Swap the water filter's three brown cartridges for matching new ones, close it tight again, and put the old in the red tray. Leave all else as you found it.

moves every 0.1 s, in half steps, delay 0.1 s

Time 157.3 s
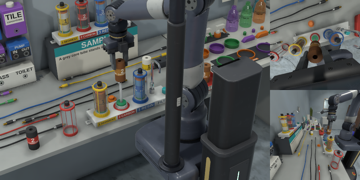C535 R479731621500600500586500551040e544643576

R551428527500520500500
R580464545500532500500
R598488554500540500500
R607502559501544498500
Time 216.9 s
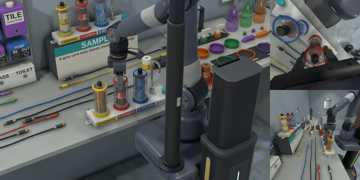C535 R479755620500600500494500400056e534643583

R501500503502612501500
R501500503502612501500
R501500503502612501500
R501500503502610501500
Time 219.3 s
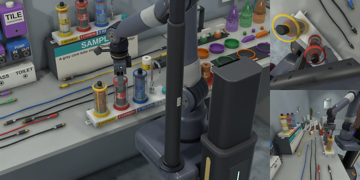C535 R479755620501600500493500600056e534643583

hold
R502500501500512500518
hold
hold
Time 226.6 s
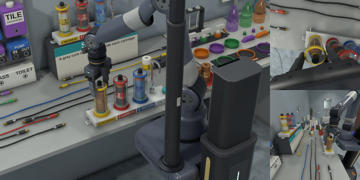C535 R459755609500600500559500581066e523645585

R502498501500588500500
R502500501500608500500
R502500501502616501500
R502500501502616501500
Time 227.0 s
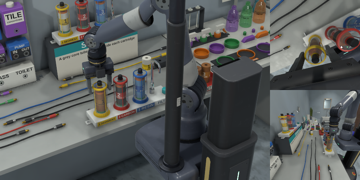C535 R459754609500600500597500523066e523645585

R503498499500616500500
R503498499499618502500
R502500501499616502500
R502500501500618500500
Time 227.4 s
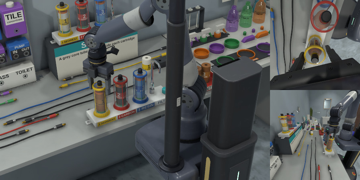C535 R459754609500600500579500439066e524645585

R500500500500616500500
R500498500500616500500
R502498501500618500500
R503500499500616500500
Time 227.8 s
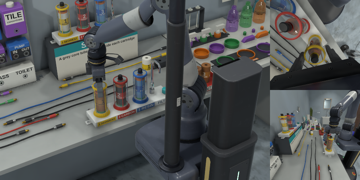C535 R459754609500600500503500400066e523645585

R503500499499618502500
R502498501499616502500
R502498501500618500500
R502500501500616500500
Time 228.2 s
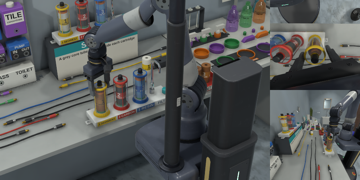C535 R459754609500600500424500435066e523645585

R502500501500616500500
R503498499500614500500
R501498498500598500500
R500500500500574500460
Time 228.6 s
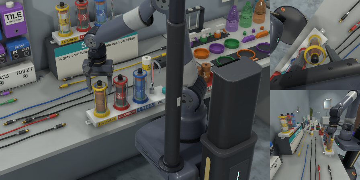C535 R459754609500600500401500515066e523645585

R502500501500542500460
R502500501501514503460
R500498500501502503490
R500498500500500500490
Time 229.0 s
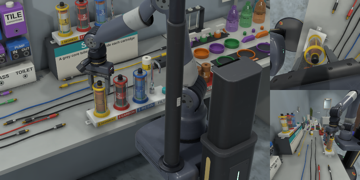C535 R459754609501600500409501541057e523645585

R502498501501498503490
hold
hold
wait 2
R500498500500470500500
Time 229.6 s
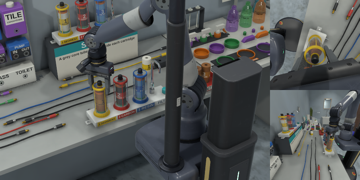C535 R459754609500600500408501540057e523645585

R500498500500438500500
R500498500499412502500
R500498500499392502500
R500498500500384500500
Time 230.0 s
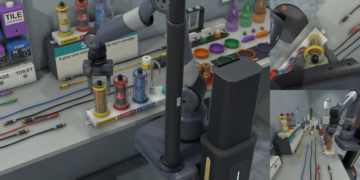C535 R459754609501600500401501490057e523645585

R500498500500382500500
R500498500500382500500
R500498500500382500500
R500498500500382500500
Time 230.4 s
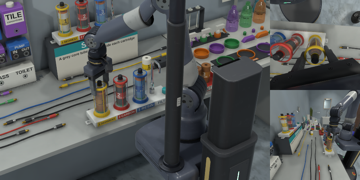C535 R459754609500600500445500416057e523645585

R500498500500382500500
R500498500500384500500
R500498500500382500500
R500498500500382500500
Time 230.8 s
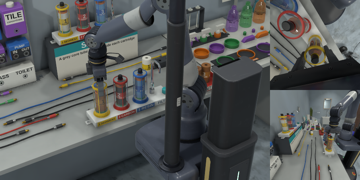C535 R459754609500600500531500405057e524645585

R500498500501384498500
R500498500501384498500
R500498500501384498500
R500498500501382498500
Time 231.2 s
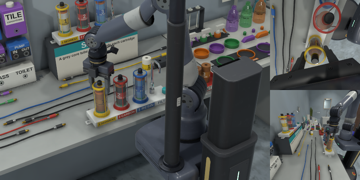C535 R459754609500600500593500464057e524645585

R500498500501382498500
R500498500501384498500
R501498498503386499500
R501498498503404499500
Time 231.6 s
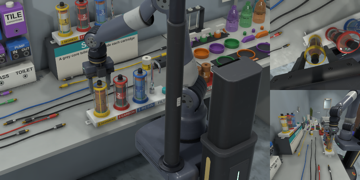C535 R459754609500600500587501549057e524645585

R500498500503424499510
R500498500503458499500
R503498499502486501500
R503500499
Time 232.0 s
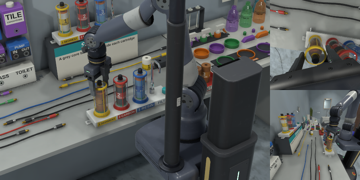C535 R459754609500600500556500583067e524645585

R502500501500506500500
R502500501501530498500
R502500501500560500500
R502500501500588500500
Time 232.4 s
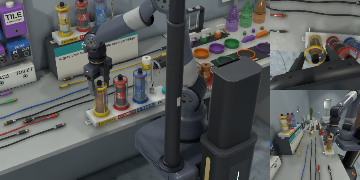C535 R459754609500600500568500574067e524645585

R502498501500608500500
R502498501500614500500
R503498499500616500500
R503500499500618500500
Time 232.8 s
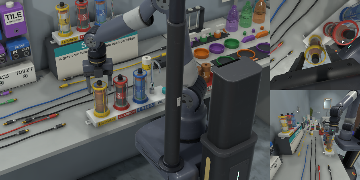C535 R459754609500600500600500502067e524645585

R502500501500618500500
R502500501500618500500
R502498501500618500500
R503498499500616500500
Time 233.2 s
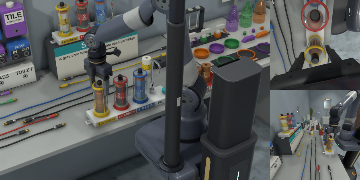C535 R459754609501600500564500423067e523645585

R503500499502616501500
R501500498502618501500
R500498500499618502500
R502498501499616502500
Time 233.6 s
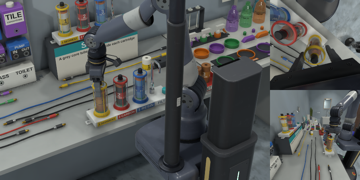C535 R459754609500600500480500402067e524645585

R502500501500616500500
R502500501500616500500
R502500501500616500500
R502498501499618502500
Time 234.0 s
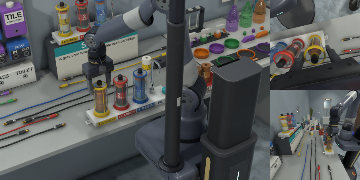C535 R459754609500600500412500453067e523645585

R500498500499614502500
R503498499500598500500
R503500499500574500460
R502500501500542500460
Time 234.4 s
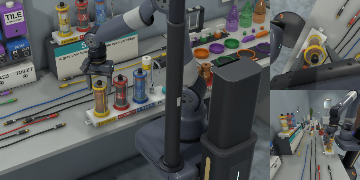C535 R459754609500600500404500529066e524645585

R502500501500514500460
R502498501500502500490
R502498501500494500490
R502498501500470500490
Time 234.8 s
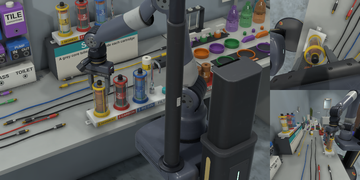C535 R459754609500600500408500540057e524645585

R502498501500440500500
R502498501500412500500
R500498500500394500500
R500498500500386500500
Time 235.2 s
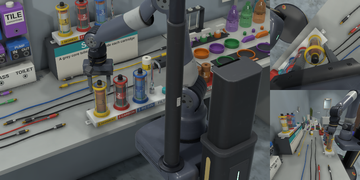C535 R459754609500600500401500489057e524645585

R500498500500384500500
R500498500500382500500
R500498500500382500500
R500498500500382500500
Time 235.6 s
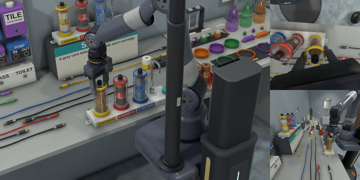C535 R459754609500600500446500416057e524645585

R500498500500384500500
R500498500500384500500
R500498500500382500500
R500498500500384500500
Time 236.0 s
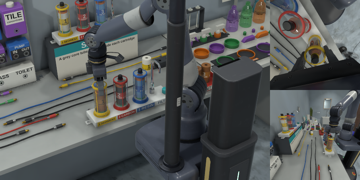C535 R459754609500600500531500405057e524645585

R500498500500382500500
R500498500500382500500
R500498500500382500500
R500498500500384500500
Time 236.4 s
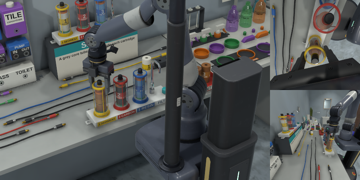C535 R459754609500600500593500464057e524645585

R500498500500384500500
R501498498500382500500
R501498498500386500500
R501498498500402500500
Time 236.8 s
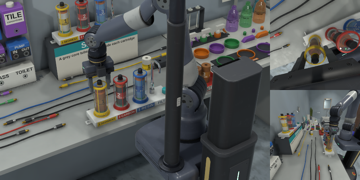C535 R459753609500600500587500550057e524645585

R501498498500424500500
R501498498500458500500
hold
hold
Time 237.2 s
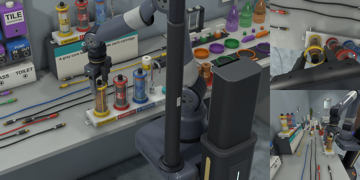C535 R459753609500600500556500583057e524645585

R500500500500500500510
hold
hold
R503498499
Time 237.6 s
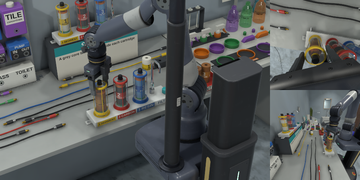C535 R459753609500600500555500583067e524645585

R504498500500506500500
R503500499500530500500
R502500501500560500500
R502500501500588500500
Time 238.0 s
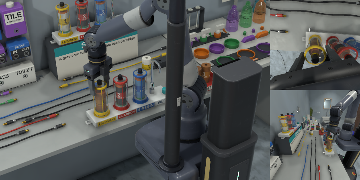C535 R459753609500600500568500573067e524645585

R502498501500606500500
R502498501500614500500
R502500501502618501500
R503500499502618501500
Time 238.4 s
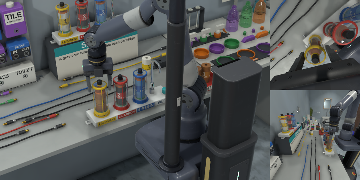C535 R459753609500600500600500502067e524645585

R503498499500618500500
R502498501500618500500
R502500501500616500500
R502500501499616502500
